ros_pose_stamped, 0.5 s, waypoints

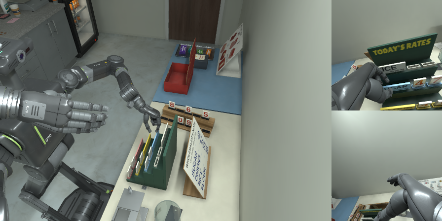R 409 -153 730, 20 78 -60, 97 -23 3, 96, tips 15 -12 123, 21 106 124, 4 106 125, -13 107 122, -28 104 102. L 433 229 216, 14 -37 -92, -96 -27 -4, 8, tips 15 -30 124, 15 -63 126, 7 -43 74, -10 -41 65, -21 -39 59. Base. Camera 710 -496 1106, -20 69 -70, 96 27 -1
right_pose: {position: {x: 0.4087, y: -0.1525, z: 0.7301}, orientation: {x: -0.697, y: -0.561, z: -0.358, w: 0.269}}
right_gripper: {position: 0.0960}
right_thumb: {thumb_x: 0.0149, thumb_y: -0.0120, thumb_z: 0.1231}
right_index: {index_x: 0.0211, index_y: 0.1056, index_z: 0.1242}
right_middle: {middle_x: 0.0039, middle_y: 0.1063, middle_z: 0.1253}
right_ring: {ring_x: -0.0125, ring_y: 0.1067, ring_z: 0.1216}
right_little: {little_x: -0.0281, little_y: 0.1044, little_z: 0.1022}
left_pose: {position: {x: 0.4328, y: 0.2288, z: 0.2162}, orientation: {x: 0.777, y: -0.596, z: 0.173, w: 0.107}}
left_gripper: {position: 0.0081}
left_thumb: {thumb_x: 0.0149, thumb_y: -0.0301, thumb_z: 0.1244}
left_index: {index_x: 0.0154, index_y: -0.0631, index_z: 0.1257}
left_middle: {middle_x: 0.0067, middle_y: -0.0434, middle_z: 0.0737}
left_ring: {ring_x: -0.0100, ring_y: -0.0407, ring_z: 0.0655}
left_little: {little_x: -0.0215, little_y: -0.0393, little_z: 0.0594}
base: {forward: 0.0000, left: 0.0000, turn_left: 0.000}

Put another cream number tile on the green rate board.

right_pose: {position: {x: 0.4085, y: -0.1528, z: 0.7301}, orientation: {x: -0.697, y: -0.560, z: -0.358, w: 0.269}}
left_pose: {position: {x: 0.4189, y: 0.3636, z: 0.2052}, orientation: {x: 0.918, y: -0.349, z: 0.184, w: 0.042}}
left_gripper: {position: 0.0085}
left_thumb: {thumb_x: 0.0149, thumb_y: -0.0302, thumb_z: 0.1244}
left_index: {index_x: 0.0153, index_y: -0.0630, index_z: 0.1257}
left_middle: {middle_x: 0.0066, middle_y: -0.0436, middle_z: 0.0733}
left_ring: {ring_x: -0.0100, ring_y: -0.0407, ring_z: 0.0656}
left_little: {little_x: -0.0212, little_y: -0.0393, little_z: 0.0594}
